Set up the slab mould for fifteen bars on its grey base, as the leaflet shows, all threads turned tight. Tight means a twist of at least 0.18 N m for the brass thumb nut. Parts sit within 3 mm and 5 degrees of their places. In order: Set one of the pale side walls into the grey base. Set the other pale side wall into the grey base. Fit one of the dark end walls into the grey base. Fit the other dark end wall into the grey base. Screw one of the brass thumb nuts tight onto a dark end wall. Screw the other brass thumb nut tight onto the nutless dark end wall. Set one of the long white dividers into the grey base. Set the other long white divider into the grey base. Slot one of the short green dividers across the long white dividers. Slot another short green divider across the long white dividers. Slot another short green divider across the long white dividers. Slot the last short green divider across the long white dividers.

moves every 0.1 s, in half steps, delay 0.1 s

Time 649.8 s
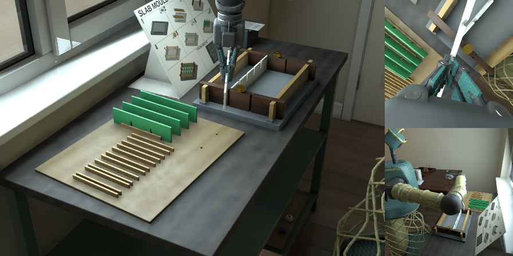C531 R522650573499600500599501487004e567587682

R593500592501530498500
R593500592501530498500e613508580
R593502592500530497500e623516575
R585508585500526497500
R575516576501522498500
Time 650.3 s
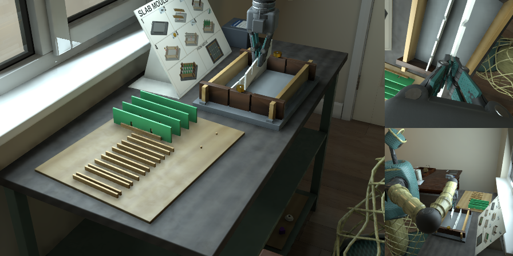C531 R545650596499600500592501462004e597589705

R552528550501516498500
R524534521501508498500
R506526505
R500512500
hold
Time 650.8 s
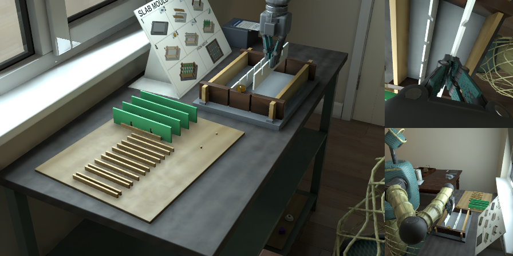C531 R556657607499600500587501451004e614591713

hold
hold
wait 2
R500498497
hold
hold
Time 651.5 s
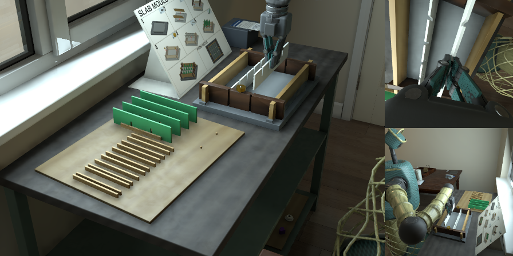C531 R556657607499600500587501451004e614592713

hold
R500500500
R498504499
R500508497499502502500
R501510498
R500510500
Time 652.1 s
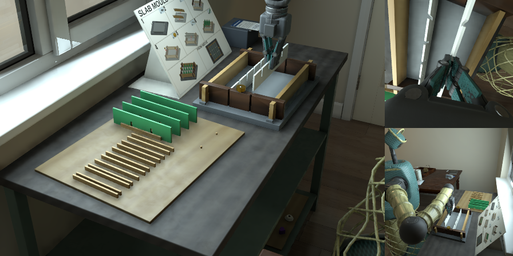C531 R556658607499600500587501451004e614592713

R500512500
R501512498
R501510498
R501510498
R498510499
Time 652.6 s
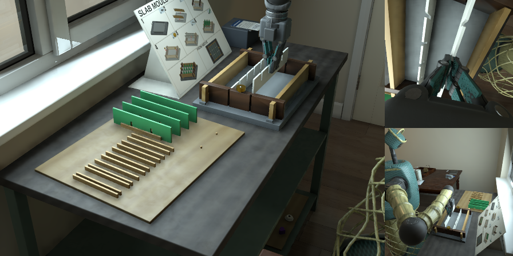C531 R556661607499600500587501450004e614593713

R498510499
R500510500
R501510498
R501510498
R500510500
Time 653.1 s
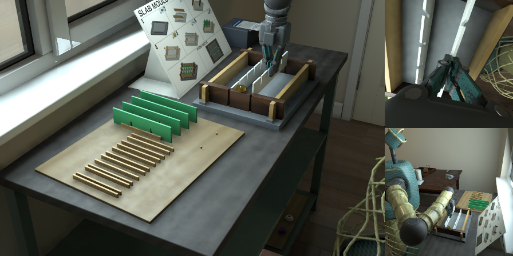C531 R556664607499600500587501450004e614594713

R500510500
R501510498
R500510497
R500510497e497508497
R500510500e498512496
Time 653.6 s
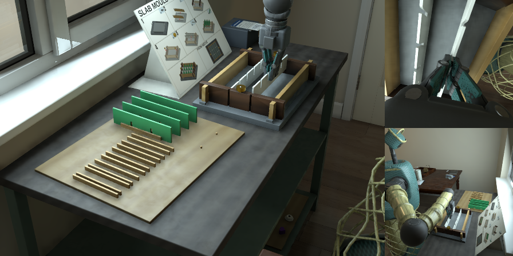C531 R556667607498600500587501450004e614595713

R502510501
R500510500
R500510497
R500510497
R500510500
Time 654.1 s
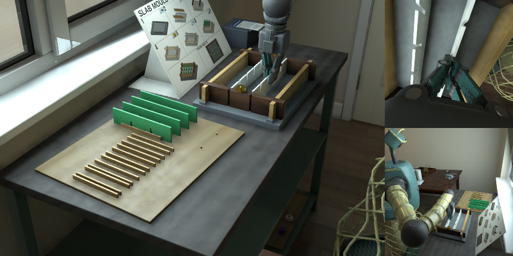C531 R556671607499600500587501450004e613597712

R502508501
hold
R500500500500500500500
hold
hold
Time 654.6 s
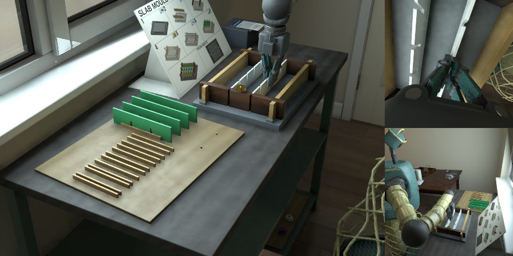C531 R556672607499600500587501451004e613597712

hold
hold
hold
R501500498500500500514
hold
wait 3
